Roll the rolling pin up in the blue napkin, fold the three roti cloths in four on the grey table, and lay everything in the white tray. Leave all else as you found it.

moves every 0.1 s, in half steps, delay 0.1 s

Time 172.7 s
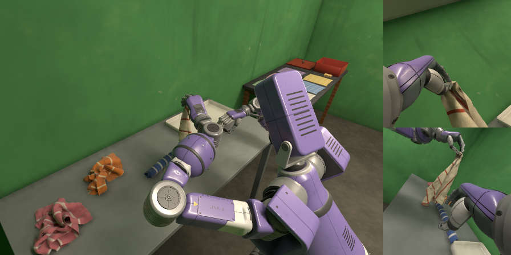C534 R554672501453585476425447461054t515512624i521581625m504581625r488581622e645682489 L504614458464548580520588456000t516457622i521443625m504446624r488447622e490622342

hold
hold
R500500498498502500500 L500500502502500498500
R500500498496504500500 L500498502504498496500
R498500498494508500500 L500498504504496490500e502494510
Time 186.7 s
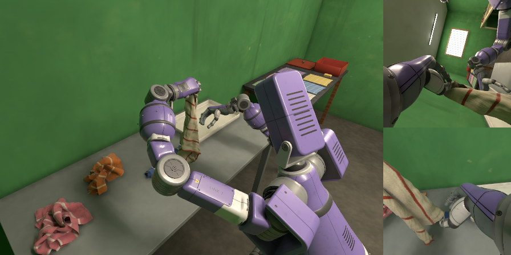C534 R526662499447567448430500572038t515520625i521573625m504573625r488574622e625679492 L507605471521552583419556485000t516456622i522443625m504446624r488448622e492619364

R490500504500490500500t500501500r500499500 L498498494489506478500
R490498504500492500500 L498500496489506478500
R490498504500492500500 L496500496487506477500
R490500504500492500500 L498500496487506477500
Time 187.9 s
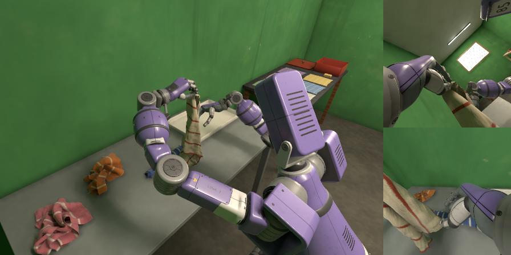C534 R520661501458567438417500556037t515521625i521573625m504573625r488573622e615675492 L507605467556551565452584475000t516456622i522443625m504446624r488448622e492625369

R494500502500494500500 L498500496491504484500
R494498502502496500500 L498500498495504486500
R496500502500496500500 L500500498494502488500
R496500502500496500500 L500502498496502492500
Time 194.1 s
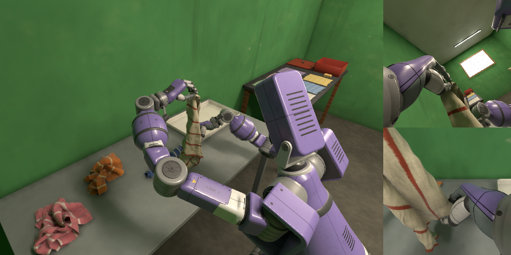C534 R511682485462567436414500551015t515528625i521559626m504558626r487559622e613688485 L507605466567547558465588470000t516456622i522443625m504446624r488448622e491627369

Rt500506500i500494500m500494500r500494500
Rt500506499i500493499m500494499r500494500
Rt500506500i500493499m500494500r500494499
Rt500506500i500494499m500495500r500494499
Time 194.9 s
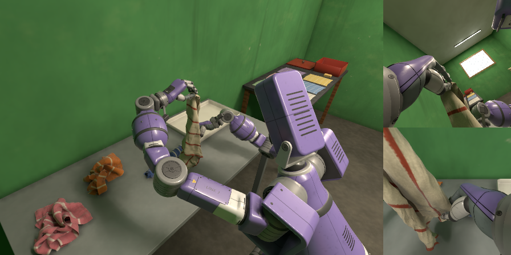C534 R511682485462567436414500551000t515537626i522551626m504549627r487547621e613688485 L507605466567547558465588470000t516456622i522443625m504446624r488448622e491627369

Rt502521492i498487495m501493496
Rt502522491
Rt502522492
hold
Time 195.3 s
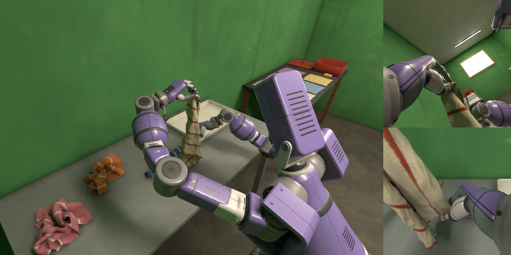C534 R511682485462567436414500551000t515537625i521549625m504548626r487547621e613688485 L507605466567547558465588470000t516456622i522443625m504446624r488448622e491627369

hold
hold
hold
hold
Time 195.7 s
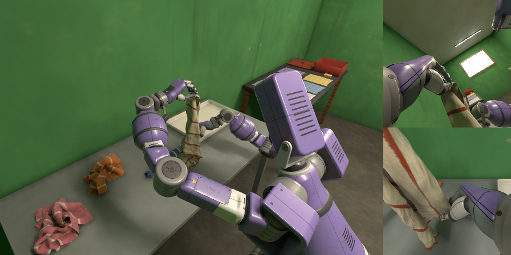C534 R511682485462567436414500551000t515537625i521549625m504548626r487547621e613688485 L507605466567547558465588470000t516456622i522443625m504446624r488448622e491627369

hold
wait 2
R502500500
R504498504502500502500 L498502498498498500500
R508496508504500502500 L494502496498494500500
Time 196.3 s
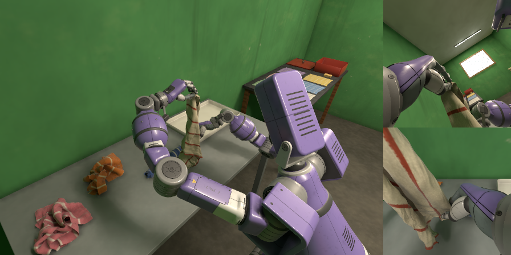C534 R511682485462567436414500551000t515537625i521549625m504548626r487547621e613688485 L507605466567547558465588469000t516456622i522443625m504446624r488448622e491627369

R511494514508500504500 L490504492498490500500
R515492521512500506500 L486506489500486500500
R521486527518500511500 L482508487498482502500
R527482533522500513500 L477510483498478502500
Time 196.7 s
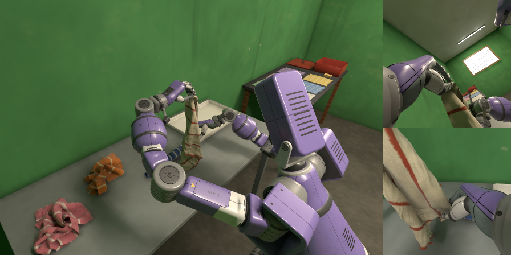C534 R513680488460569439414494551000t515537625i521549625m504548626r487547621e615687486 L505606465563547562467588466000t515456622i522443625m504445624r488448622e490627364

R529476535522500513500 L477508481498476502500
R529472535524500513500 L475510479498474500500
R527468533523500515500 L473510481496474500500
R527468531523500515500 L473512481496474502500
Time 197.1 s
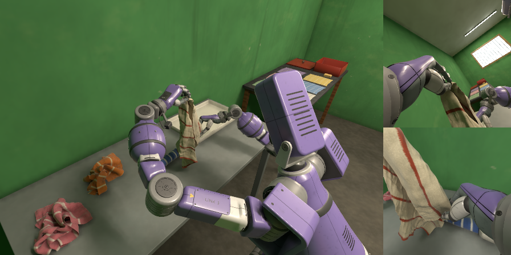C534 R519675496452574452416476548000t515537625i521549625m504548626r487547621e621687488 L500608461550549572473587459000t515456622i522443625m504445624r488448622e488628353

R525462529523500515500 L475510481496474502500
R525456529526502513500 L475510481498474502500
R521452525524502513500 L475510481498474502500
R519450523523500515500 L475510481498474502500
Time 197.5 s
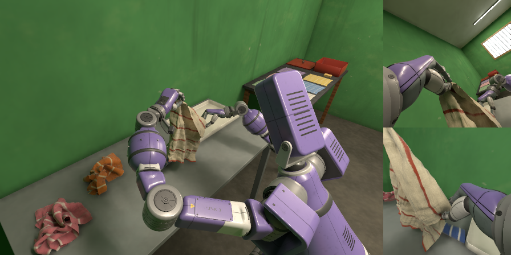C534 R523667503444576466419460543000t515537625i521549625m504548626r487547621e627685489 L494611457535551578481586453000t515456622i522443625m504445624r488448622e488628343

R515450515521500515500 L477510483496476500500
R514448513524500513500 L477510483496476500500
R510448508522500513500 L479510483496476502500
R510444508522500513500 L477510483498476502500
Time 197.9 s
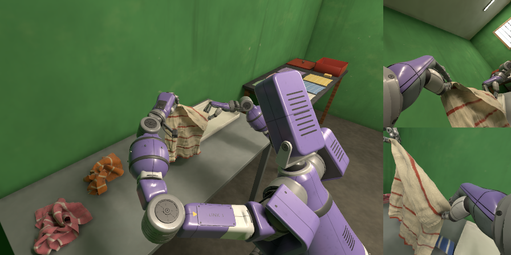C534 R526657506437574477424446536000t515537625i521549625m504548626r487547621e629683490 L488613454521553582489585448000t515456622i522443625m504445624r488448622e490627334

R508444506522500513500 L477508485498478502500
R506446504520502513500 L479510485498478500500
R504444502520502513500 L479508485498478502500
R504444500520500511500 L481510485496478502500m500502499
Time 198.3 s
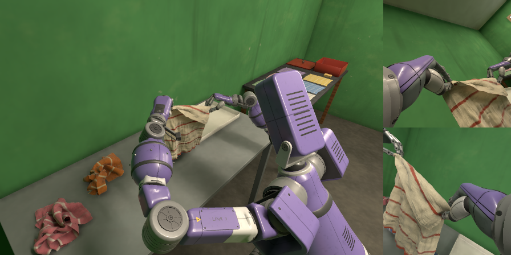C534 R527647508431571487429436528000t515537625i521549625m504548626r487547621e629680492 L484614451509554583496584446000t515456622i522443625m504445624r488448622e492625328

R502444496520500511500 L480508487496480502500
R498446494518500511500 L480508487498480500500
R496446492518500513500 L480508487498480500500
R494448490518500511500 L480508487498480502500
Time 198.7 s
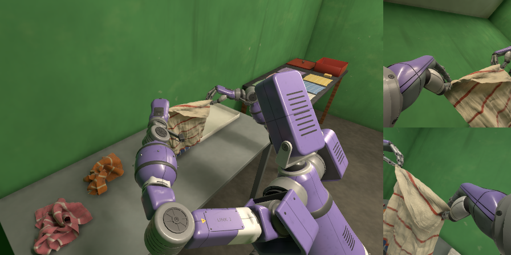C534 R527634507425566498435426518000t514537625i521549625m504548626r487547621e627676493 L479617448495556583505583444000t515456622i522443625m504445624r488448622e495621323

R492450490518500511500 L482506489498482502500
R490452488516500511500 L484508491498482502500e510484490
R490460488514500509500 L486506491498484500500e506494492
R492468490510500506500 L488508492496488500500e502502494
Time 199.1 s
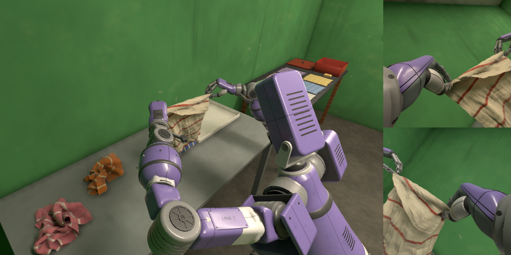C534 R526623505420560505441420509000t514537625i521549625m504548626r487547621e623673494 L475618446484557581511582444000t515456622i522443625m504445624r488448622e498616321

R496478492506500504500 L492502494498492500500
R498484494504500502500 L494502498
L498502500500498500500
hold
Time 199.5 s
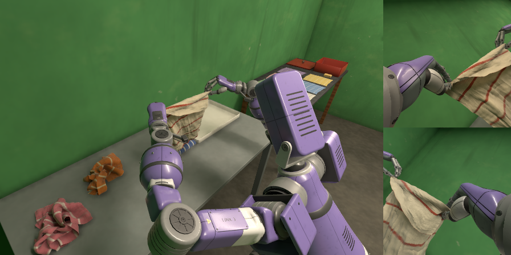C534 R525619504419557508443418506000t514537625i521549625m504548626r487547621e621671495 L473619445480558579514582444000t515456622i522443625m504445624r488448622e498617320

hold
R500500500
hold
hold
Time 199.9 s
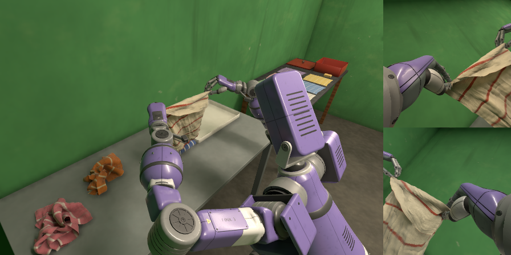C534 R525619504419558508443418506000t514537625i521549625m504548626r487547621e621671495 L473619445480558579514582444000t515456622i522443625m504445624r488448622e498617320

hold
hold
hold
B500498500
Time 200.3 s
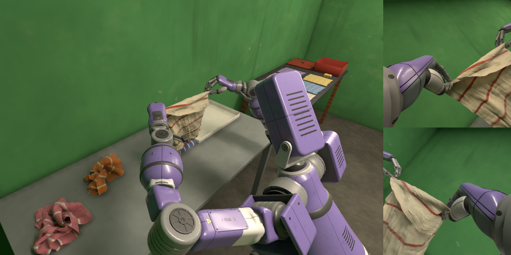C534 R525619504419558508443418506000t514537625i521549625m504548626r487547621e621671495 L473619445480558579514582444000t515456622i522443625m504445624r488448622e498617320

B500495500
B500492500
B500489500
B499485500
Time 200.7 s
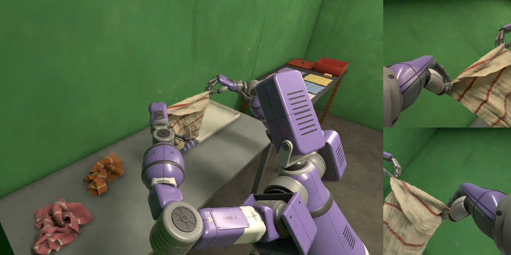C534 R526619505419558508443418506000t514537625i521549625m504548626r487547621e622671496 L475619446480558579514582444000t515456622i522443625m504445624r488448622e499617321

B499481500
L502498500 B499478500
B500476500
B500473501
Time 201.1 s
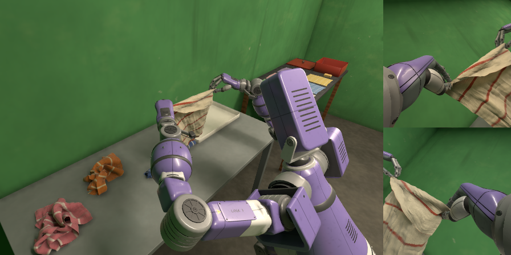C534 R531619511419558508443418506000t514537625i521549625m504548626r487547621e627671501 L480619452480558579514582444000t515456622i522443625m504445624r488448622e504617326

B500471501
B499468500
B499466500
B499464500
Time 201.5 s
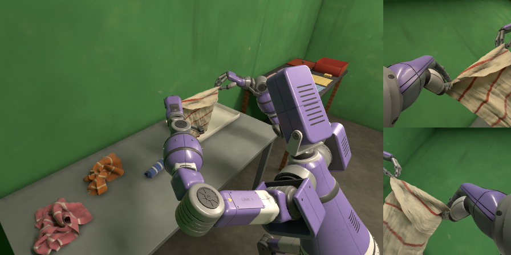C534 R539619520419558508443418506000t514537625i521549625m504548626r487547621e635671510 L488619461480558579514582444000t515456622i522443625m504445624r488448622e512617335

B499462501
B499461500
B499460500
B499459500
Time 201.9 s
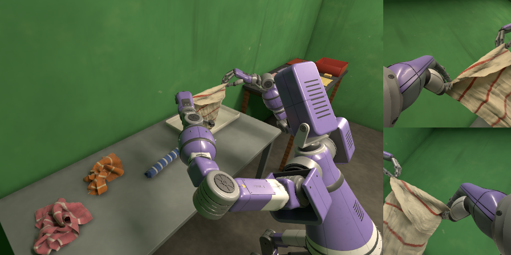C534 R550619532419558508443418506000t514537625i521549625m504548626r487547621e645671521 L499619472480558579515582444000t515456622i522443625m504445624r488448622e522617346

B499458501
B499458501
B499457500
B499458500
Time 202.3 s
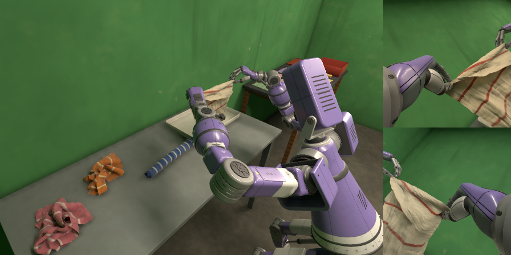C534 R561619544419558508443418506000t514537625i521549625m504548626r487547621e656671534 L510619484479558579515582444000t515456622i522443625m504445624r488448622e534617358

B499459500
B499460501
B499461500
B499462500
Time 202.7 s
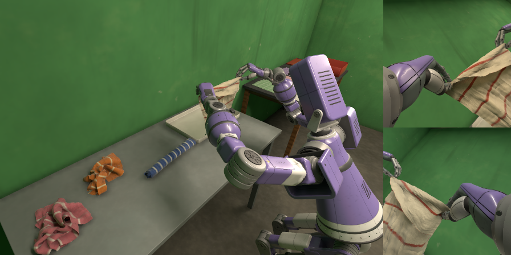C534 R572619556419558508443418505000t514537625i521549625m504548626r487547621e667671546 L521619497479558579515582444000t515456622i522443625m504445624r488448622e545617371

B499465500
B499467501
B499470501
B500472500
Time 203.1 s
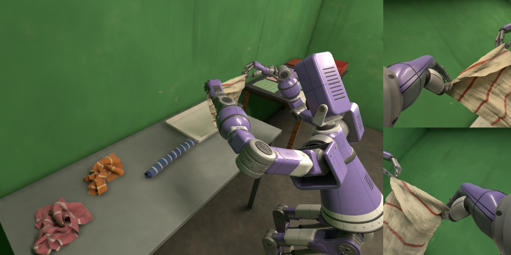C534 R582619567419558508443418505000t514537625i521549625m504548626r487547621e677671557 L531619507479558579515582444000t515456622i522443625m504445624r488448622e555617381

B500474500
B500476500
B499480500
B499483500
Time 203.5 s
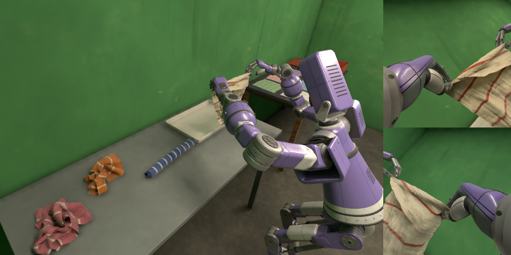C534 R589619575419558508443418505000t514537625i521549625m504548626r487547621e684671566 L538619515479558579515582444000t515456622i522443625m504445624r488448622e562617390

B499486500
B500490500
B500493500
hold
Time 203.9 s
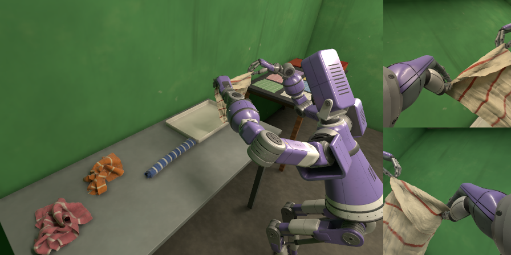C534 R592619578419557508443418505000t514537625i521549625m504548626r487547621e689671570 L541619519479558579515582444000t515456622i522443625m504445624r488448622e567617394

hold
hold
hold
hold
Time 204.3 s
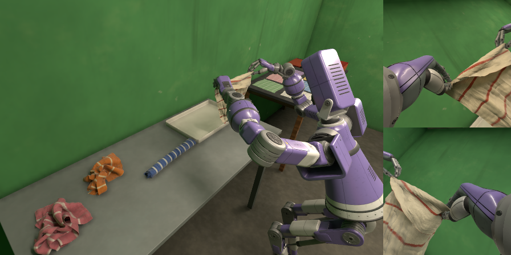C534 R593619579419558508443418505000t514537625i521549625m504548626r487547621e689671571 L542619519479558579515582444000t515456622i522443625m504445624r488448622e567617394

hold
hold
hold
hold
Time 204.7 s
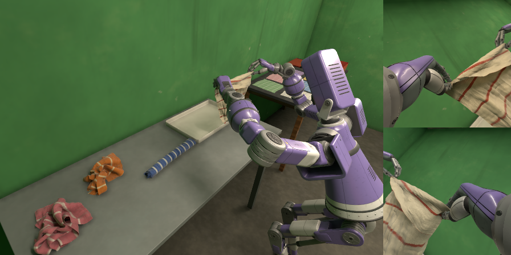C534 R593619579419558508443418505000t514537625i521549625m504548626r487547621e689671571 L542619519479558579515582444000t515456622i522443625m504445624r488448622e567617394

hold
hold
hold
hold
R498504500
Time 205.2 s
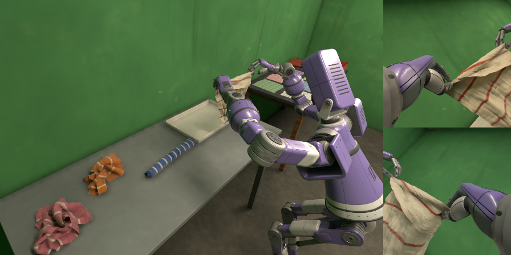C534 R593619579419558508443418505000t514537625i521549625m504548626r487547621e689671571 L542619519479558579515582444000t515456622i522443625m504445624r488448622e567617394

R498508500500502498500 L498502502498500500500
R496516500498502494500 L498504502498498500500
R496522500498504492500 L498504504496498500500
R492532502498506490500 L496506506494498498500
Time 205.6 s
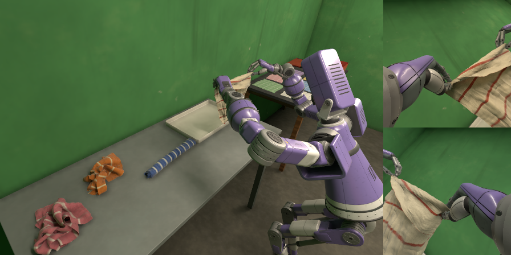C534 R592621579420559508441419506000t514537625i521549625m504548626r487547621e689671570 L541619519479558578515581444000t515456622i522443625m504445624r488448622e567616395

R490538502498506488500 L494506506494498498500
R488542502497506486500 L494508506494496498500
R488544500497508484500 L494508506492496498500e498498508
R488546500497508484500 L494508508492496498500
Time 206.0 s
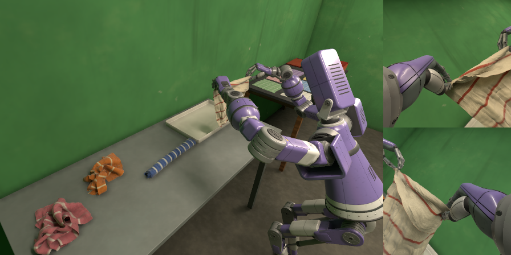C534 R591628579425566510435425510000t514537625i521549625m504548626r487547621e689672570 L540621520478562576517579441000t515456622i522443625m504445624r488448622e567614396

R488546500497508484500 L494510508492496498500
R488546502497508486500 L494510508492496500500
R488546502497508486500 L494508508494496498500
R488544502497508486500 L494508506494498498500
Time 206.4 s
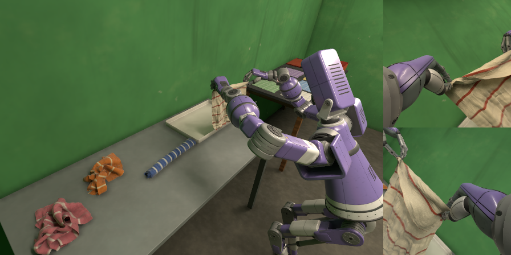C534 R588638579434574513428432516000t514537625i521549625m504548626r487547621e689673570 L539623522477566571520575437000t515456622i522443625m504446624r488448622e567612399

R488540502499508486500 L494508506494498498500e498498510
R490534500498506488500 L496506506494496500500e496502510
R494528500498504490500 L496506504e498500506
R496520502498504492500 L498504504496498498500e498500504
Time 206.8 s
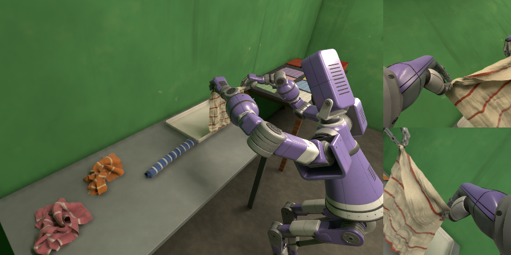C534 R586646579442580515423440520000t515537625i521549625m504548626r487547621e687675569 L538624523477569568522572434000t515456622i522443625m504446624r488448622e567612401

R498512502
R498504500
hold
hold
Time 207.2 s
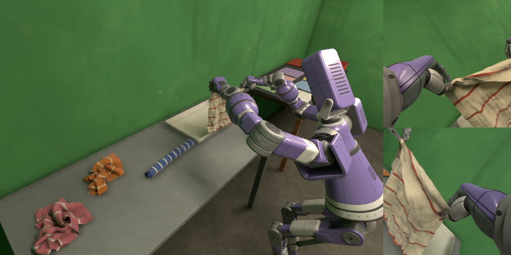C534 R586650580445582515421443522000t515538625i521549625m504548626r487547621e687675569 L537625523477571567524571433000t515456622i522443625m504446624r488448622e567612401

hold
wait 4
R500506500500500498500 L500506500498500500500
R500514498 L500512500e496510500
R502524498498502496500 L502524498494498498500e492518500
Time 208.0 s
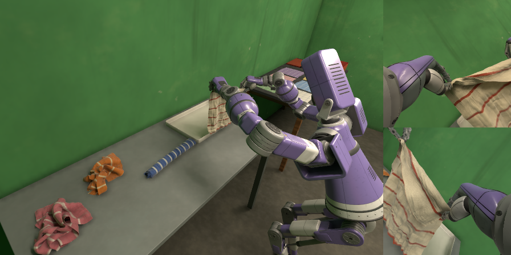C534 R586650580445582516421443522000t515538625i521549625m504548626r487547621e687675569 L537625523477571566524570433000t515456622i522443625m504446624r488448622e567612401

R502532496498502494500 L502532496490496498500e490522500
R504538494496502492500 L506538494488496496500e490522500
R506542492496502490500 L506540494488496496500e490524500
R508540490496502490500 L508540492486496495500e492520500
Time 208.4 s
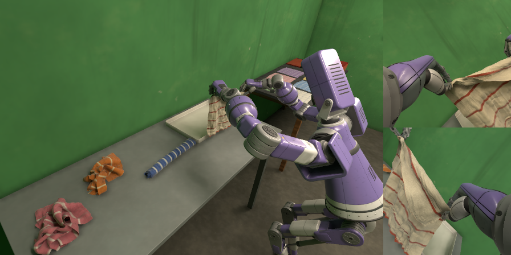C534 R586656579448584515419446524000t515538625i521549625m504548626r487547621e688677568 L538631522477575562526566430000t515456622i522443625m504446624r488448622e565615401

R510538488498500490500 L512538490486498495500e494516500
R515534487496500490500 L514534489488498496500e494518496
R517534485496502488500 L517532487488498496500e494520498
R519532481496502488500 L519534483486496493500e494522494
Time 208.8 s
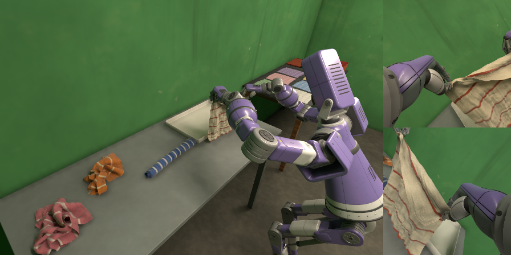C534 R589664577454588514416452525000t515538625i521549625m504548626r487547621e690679567 L540639520478581554530559425000t515456622i522443625m504446624r488448622e563619401

R521530479496502490500 L523532481486498493500e496520490
R525528479496502490500 L525528479486498495500e496520490
R527530477496502488500 L527528477486498495500e496522490
R527528475496500488500 L527528475486498495500e498518490
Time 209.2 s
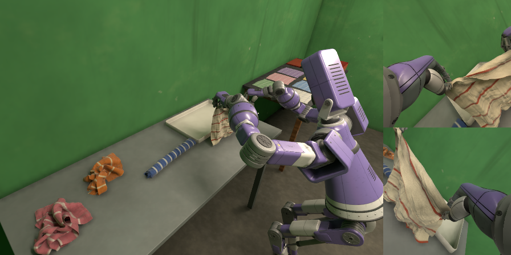C534 R593670573461591512413460528000t515538625i521549625m504548626r487547621e693680567 L545646516481586546533550420000t515456622i522443625m504446624r488448622e562624399

R527530473496500488500 L527530475488498494500e500514488
R527528475496502490500 L529528477488498494500
R527528475496502490500 L529528477488498496500
R525530477494500490500 L527528477488498496500
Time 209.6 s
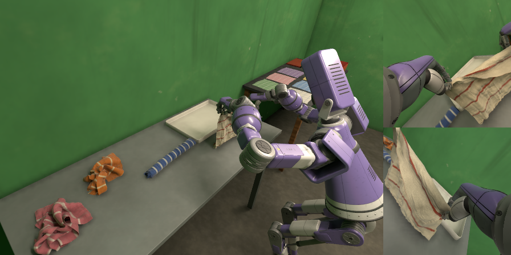C534 R599676567469594511410467529000t515538625i521549625m504548626r487547621e697681567 L551652511483591538537542417000t515456622i522443625m504446624r488448622e562627397

R525530477496500488500 L525530477488498496500
R523530479496502488500 L525532479488500496500
R521530481496502490500i499488495 L523532481488500496500
R521532481496502490500 L523532481488500496500
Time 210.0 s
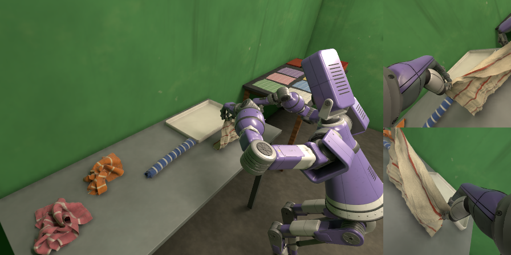C534 R605683563476597508408475531000t515538625i521549625m504548626r487547621e700682566 L556658506486594531539534414000t515456622i522443625m504446624r488448622e563628396

R521532481496502490500 L523530481490500496500
R521532481496500490500 L523530481490500496500
R521532481494500490500 L523532481490500496500
R521532481494502490500 L523532481488500496500
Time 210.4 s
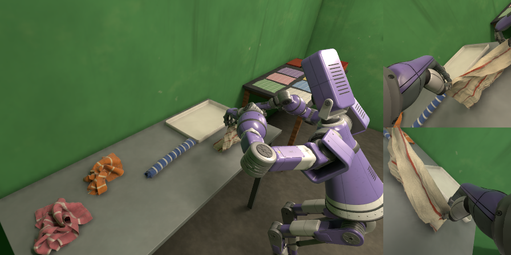C534 R609689559483598506407482532000t515538625i521550626m504548626r487547621e703684565 L561665502489596524540526412000t515456622i522443625m504446624r488448622e563629394

R521532481496502490500 L523532483490500496500e502496498
R521534481496500490500 L523534481490500496500e502498496
R521532481496500490500 L523532481490500496500
R521532481496502490500 L523532481490500496500
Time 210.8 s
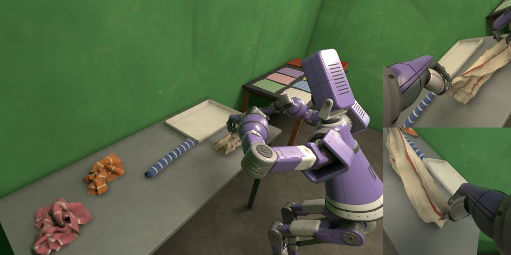C534 R614696555490599503406490534000t515538625i521550626m504548626r487547621e706685564 L566671498492598517540519410000t515456622i522443625m504446624r488448622e563629394

R519532483496502490500 L521532483490500496500
R517532485496502490500 L519530483492500496500
R517528487498500492500 L519528485494500496500
R512518488498500494500 L514520489494500498500
